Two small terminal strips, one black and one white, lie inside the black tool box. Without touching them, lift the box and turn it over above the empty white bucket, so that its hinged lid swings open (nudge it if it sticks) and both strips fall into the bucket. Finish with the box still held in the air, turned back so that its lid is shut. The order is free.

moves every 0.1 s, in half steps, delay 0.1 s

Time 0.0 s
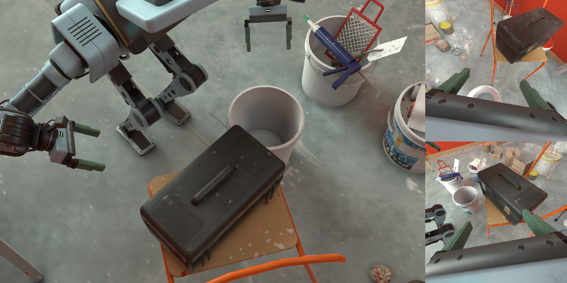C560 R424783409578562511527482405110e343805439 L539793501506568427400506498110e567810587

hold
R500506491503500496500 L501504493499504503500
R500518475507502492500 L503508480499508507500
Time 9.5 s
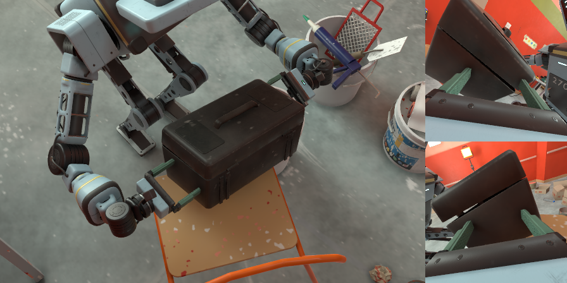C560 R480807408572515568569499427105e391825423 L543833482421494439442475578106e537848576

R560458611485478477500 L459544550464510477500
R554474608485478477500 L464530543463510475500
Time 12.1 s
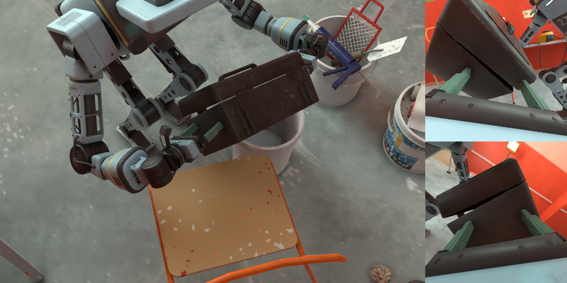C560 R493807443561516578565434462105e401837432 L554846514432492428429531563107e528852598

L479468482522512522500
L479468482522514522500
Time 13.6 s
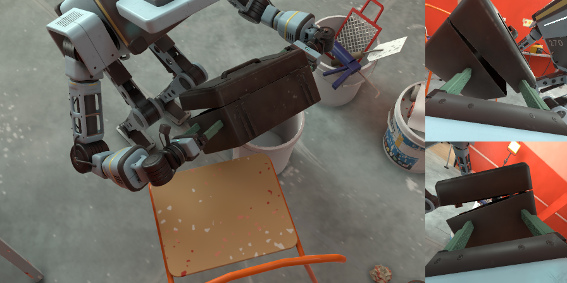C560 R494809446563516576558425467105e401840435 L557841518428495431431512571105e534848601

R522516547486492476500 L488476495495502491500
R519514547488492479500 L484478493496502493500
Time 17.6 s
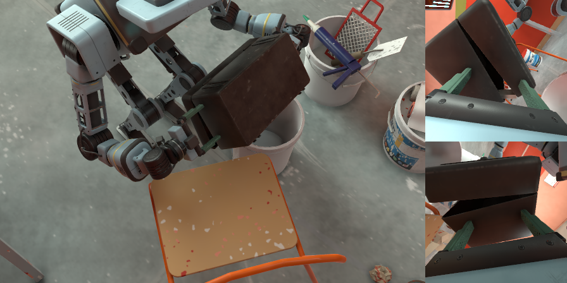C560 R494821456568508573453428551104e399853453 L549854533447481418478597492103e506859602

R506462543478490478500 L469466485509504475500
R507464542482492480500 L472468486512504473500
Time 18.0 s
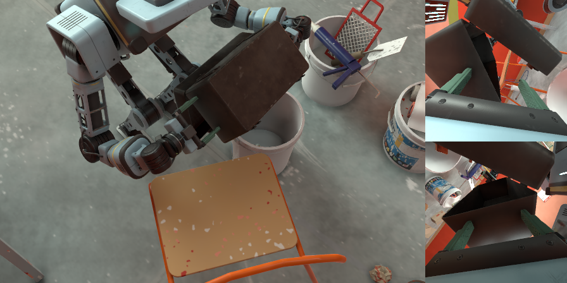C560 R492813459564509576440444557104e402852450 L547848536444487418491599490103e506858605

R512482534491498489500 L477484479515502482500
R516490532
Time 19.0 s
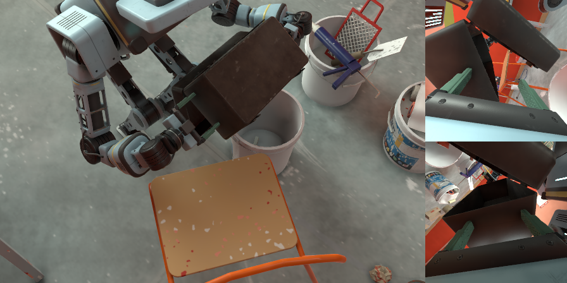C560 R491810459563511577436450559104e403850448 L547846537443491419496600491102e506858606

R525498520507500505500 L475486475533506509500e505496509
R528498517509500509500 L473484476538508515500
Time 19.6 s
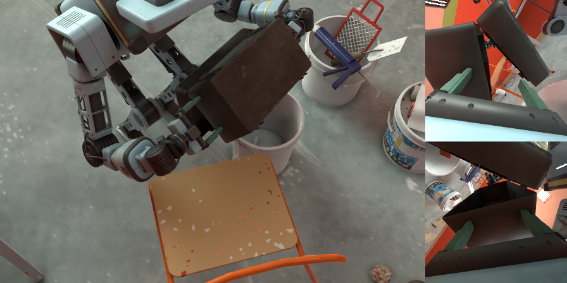C560 R495809455560512579443437553104e407847444 L546841537439495421470594517102e510855610

R530498517510498510500 L470476475536512519500e534472540
R529496518510498510500 L471476477536512519500e533474534
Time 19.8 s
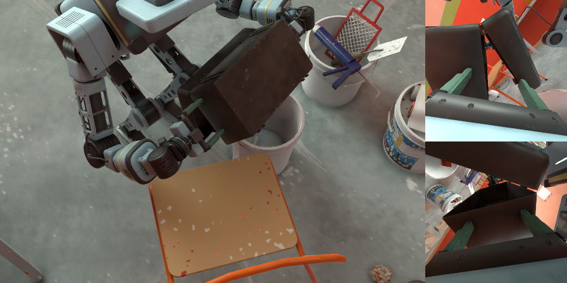C560 R496809453559512580445433551104e408846443 L545840537438495422463590524102e511854612

R529496518511498508500 L468474476536514519500
R530496517511498508500 L468472476535514522500
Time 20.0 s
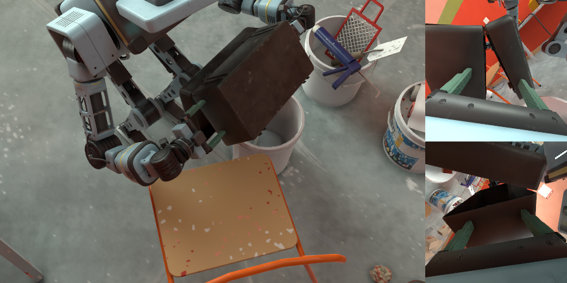C560 R497809452558513581449429548105e409845441 L545838537437495422454583532103e513852616

R530496517511496508500 L468472476533516523500
R530494520511496508500 L468470476532516521500
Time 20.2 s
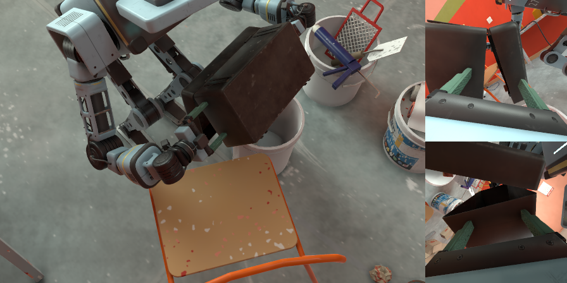C560 R499809450556513582453424545105e412843439 L545835537437494423443571541103e515850619

R526494522510496506500 L468472476528516517500
R525494525509496504500 L468474476523518512500
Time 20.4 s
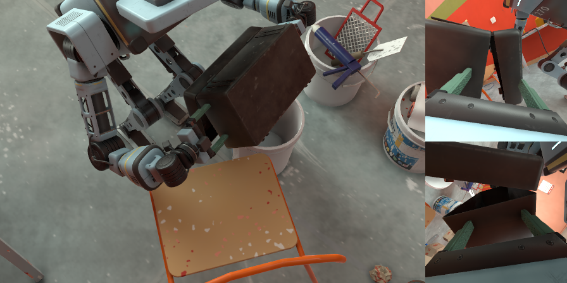C560 R500809448555513582456421542105e413842438 L545832537437494422437562547103e516848621

R524494526508498502500 L468480476519518510500
R523494528506498499500 L468484476513516507500
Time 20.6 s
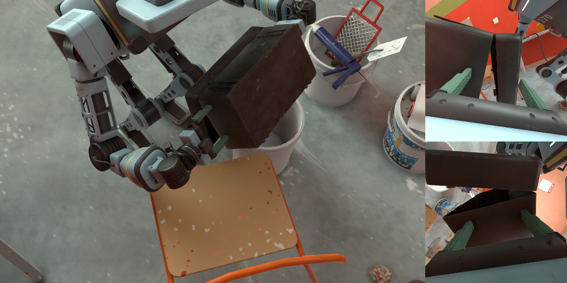C560 R501809447554513583458418540105e414841437 L545830537437494422433556550103e517847622

L465488474506508503500
L463490470501504502500
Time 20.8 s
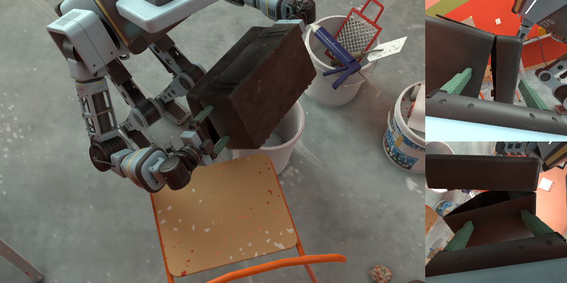C560 R501809447554513583459418539105e415841437 L545830536439493421431553549103e517847622

L461492471498502501500
L464494472496500500500
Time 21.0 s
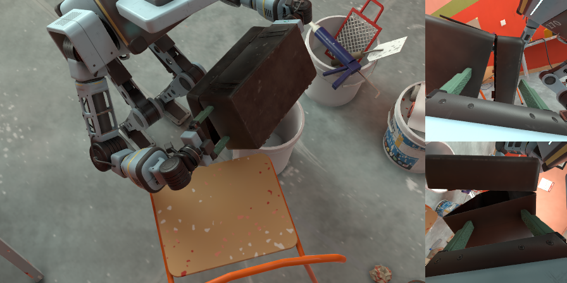C560 R501809447554513583458418540105e415840437 L544830536443489418427552544104e514848622

L467492475497502499500
L470490475498508497500
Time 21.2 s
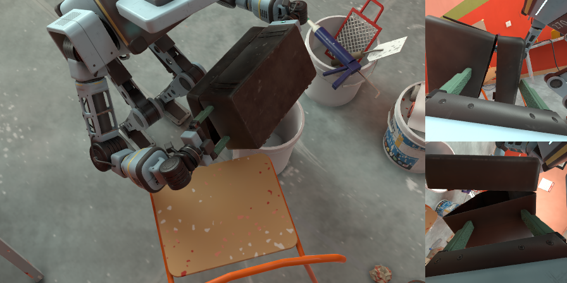C560 R501809447554513583458418540105e415840437 L543830535449486415423551538104e509850622

R514496533504498495500 L473488476500510496500
hold
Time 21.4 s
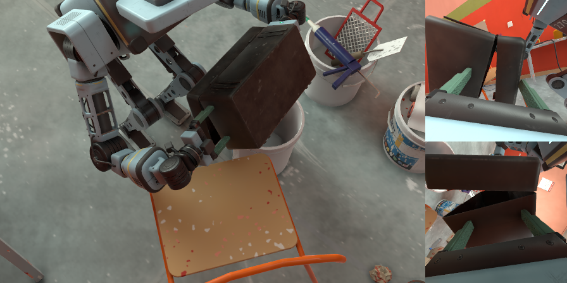C560 R501809447554513583458418540105e415840437 L543830535450486415422551537104e507850622

hold
hold
R514498533501498493500 L478492478501522486500
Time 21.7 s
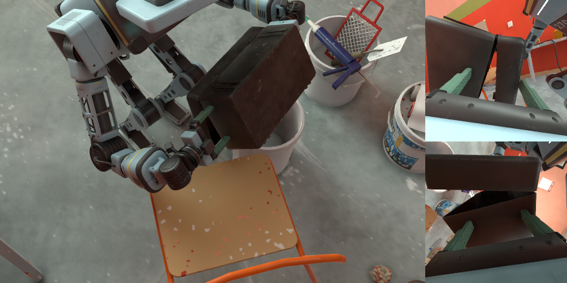C560 R501809447554512583458418540105e415840437 L543830535450486415422550537104e507850622

R512498534499498489500 L481496479502530476500
R514496533499498489500 L482502476496524468500
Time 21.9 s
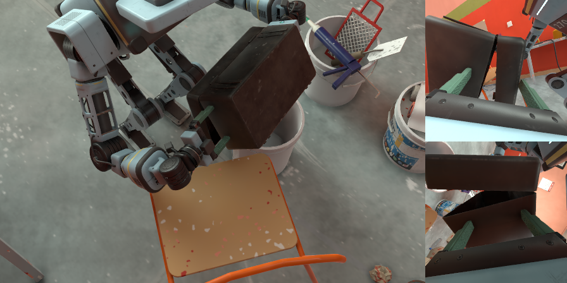C560 R501809447554513583458419540105e415840437 L543830535448487416424552539104e509850622

R515496535499496489500 L480506472488516463500
R515496535499498489500 L481508470485512460500
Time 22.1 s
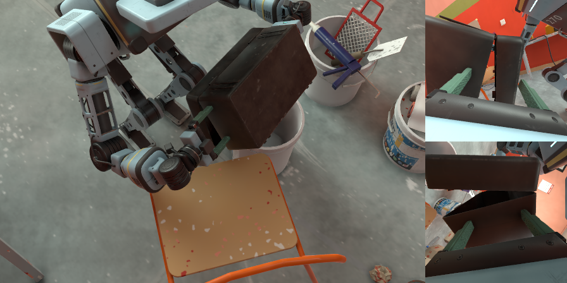C560 R501809447554513583454422542105e415841437 L545831535443490419432561540103e513850620

R515496535501498490500 L481508467482510460500
R515496535502498492500 L483508466484510459500
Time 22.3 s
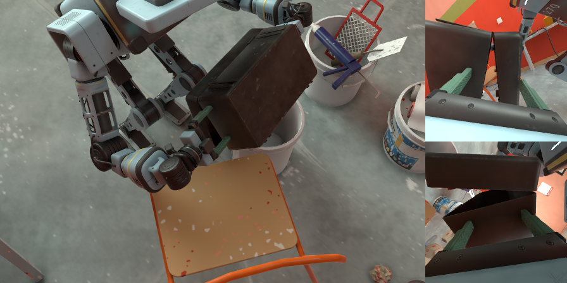C560 R501809447554513583452424543105e415841437 L546833534442490419439571535103e512852617

R515496535502498492500 L486506467485508460500
L484504468490508466500
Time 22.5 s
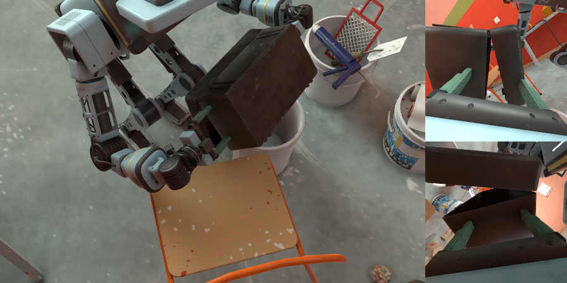C560 R501809447554513583451425544105e415841437 L546834534442490419445578529103e512852615

R517496534504498495500 L481502470494508473500
R517496534504496495500 L476498470497506483500
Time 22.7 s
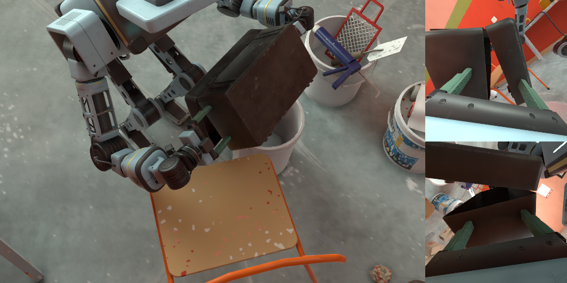C560 R501809447555513583450426545105e415841438 L547835533443490419452585523103e512853613

L472496470498504492500
L473494472498504497500
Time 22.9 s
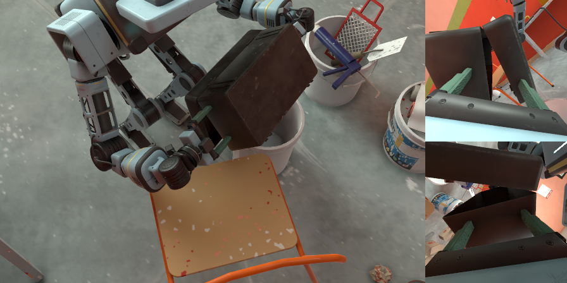C560 R501809447554513583449426545105e415841437 L547835532444487418454587518103e511855611

L474494474499504498500
L476490474499504498500
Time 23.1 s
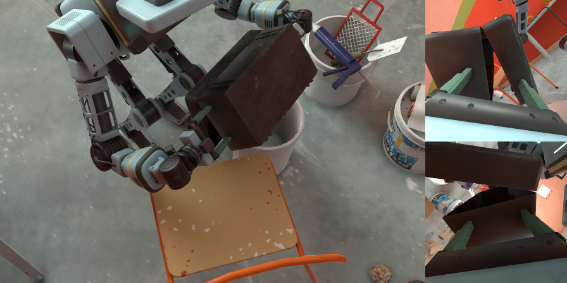C560 R501809447555513583450426545105e415841437 L547836532445485418452586516103e509855611

L478488473496502497500
L478486473
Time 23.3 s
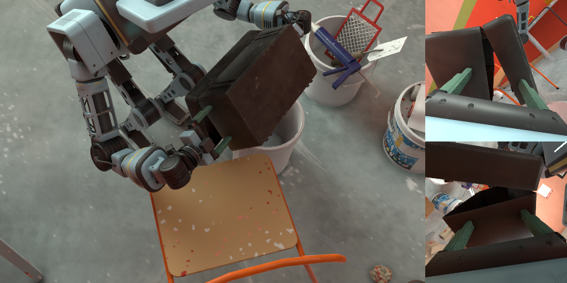C560 R501808447555513582450426545105e415841437 L547836532446484418452586515103e509855611

hold
hold
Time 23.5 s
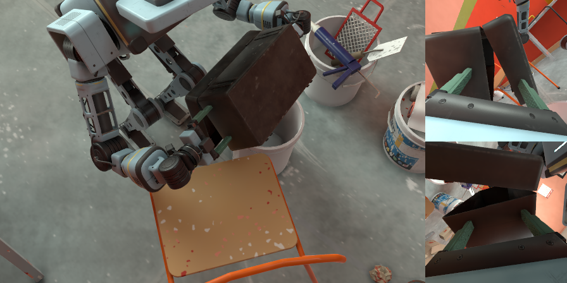C560 R501808447555513582450426545105e415841437 L547836532446484417452587515103e508855611

hold
R516500532510498501500 L480484472503504505500
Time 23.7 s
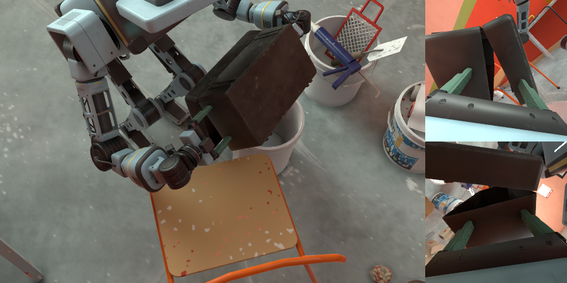C560 R501808447555513582450426545105e415841437 L547836532446484417452587515103e508855611

R519500530514498508500 L480480472506506510500
R524500526517500514500 L482476471510506517500
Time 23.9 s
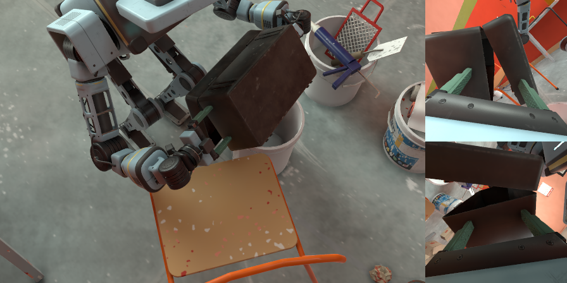C560 R502808446555513582454423543105e415840437 L547836532446484417448584518103e509855612

R526500522520500519500 L484472468513506523500
R530502520523500521500 L486470467515504523500
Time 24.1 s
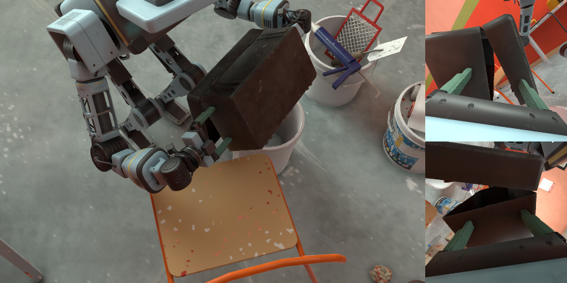C560 R503808445556513582459419541105e416840437 L547835531446485417444580522103e509855612

R533502518522500520500 L489468465515504523500
R537502516521500520500 L495470462516504525500
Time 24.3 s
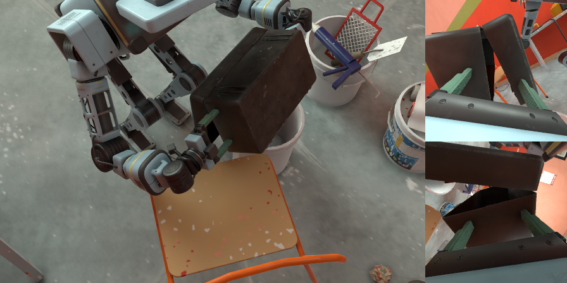C560 R504809443556512582467412535105e417839436 L548833530447486416437573527103e511854614

R541502511521500520500 L497468458515506526500
R541502511521500520500 L500468454515506526500
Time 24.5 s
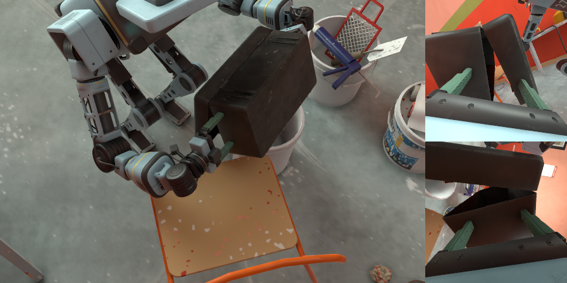C560 R508809440555511582479406527105e419836434 L550831529447487416430562534103e515852615

R539502512521500520500 L500468454515504523500
R537502516521502520500 L495468459516504525500
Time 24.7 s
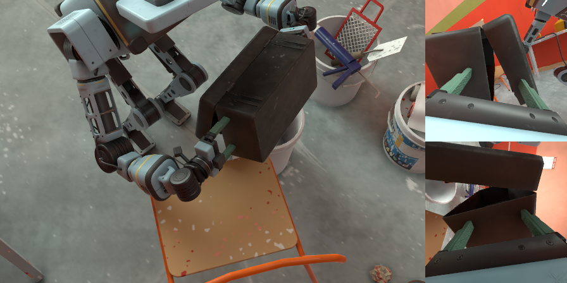C560 R510810438555511583486404522105e420835433 L552829527447488416426555538103e517851615

R531502522520502519500 L491468464515504526500
R526502526520500519500 L489468467516504525500
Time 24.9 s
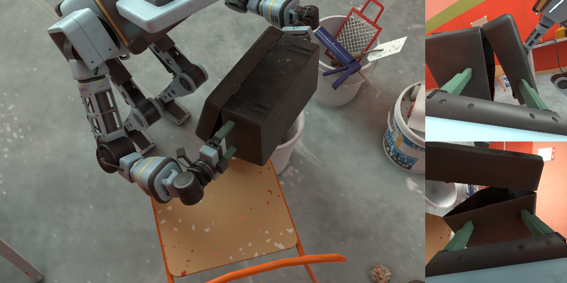C560 R512810436556510582498401514105e423833432 L553827525448489416421543544103e521849616

R526500529520500519500 L487468468515502523500
R524500530520500519500 L485468469515502523500
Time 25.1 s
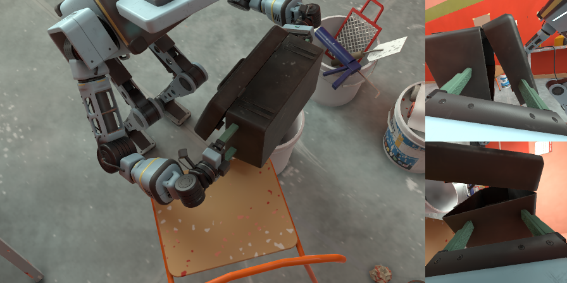C560 R513811435556509582507400506105e423832432 L554825525448491415418532547103e524847617

R523500533520500519500 L486468471515504526500
R521500534518500515500 L484472472513504523500
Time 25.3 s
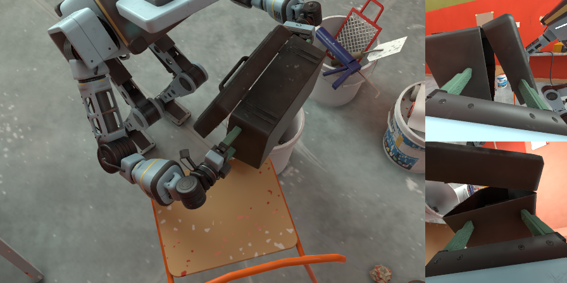C560 R514811434556508582516401499105e424832431 L555823524448492415416521550103e526845619

R520500535516498512500 L483476473510502517500
R518498536511498508500 L480478472508502514500e506502490
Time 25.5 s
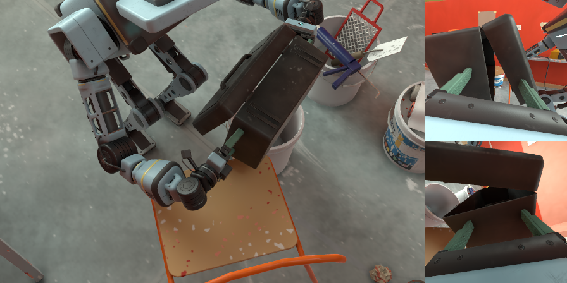C560 R514812434556508582521402495105e424832431 L555821524448493415415515551103e527844619

R517496539507498505500 L481482474506502510500e505504488
R517494539504498500500 Le503506489
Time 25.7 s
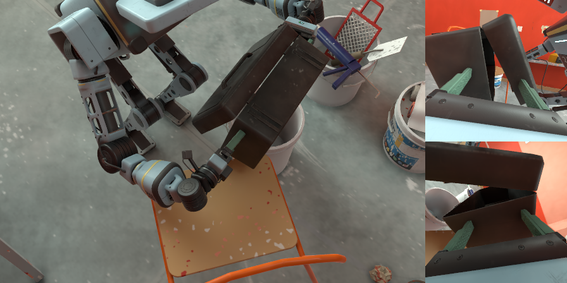C560 R514812433556507582526404491105e424832431 L555820524448494415415508552103e528843620

L481490474
hold
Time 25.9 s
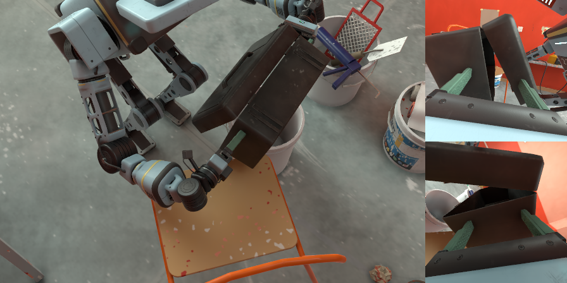C560 R514812433556507582527404490105e424832431 L555820524448494415415508552103e528843620

hold
R515494540504498500500 L478492473495500498500
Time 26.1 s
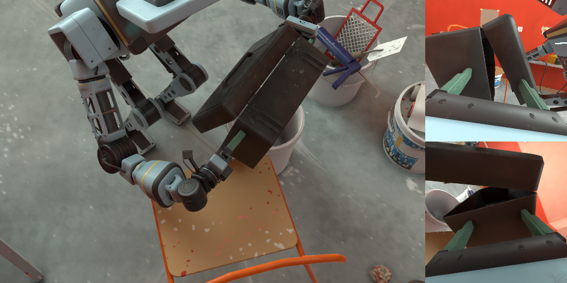C560 R514812433556507582526404490105e424832431 L556820524448494415415508552103e529843620

R513496539511498508500 L480492472495502496500
R511498540518500515500 L479492471493504492500
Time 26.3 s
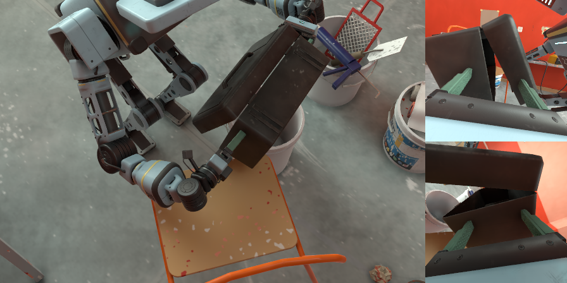C560 R514812434556507583530405488105e423832431 L556820524448493415415509552101e528843619

R511498540522502520500 L479492471492504491500
R510500538526502522500 L475492473495506491500
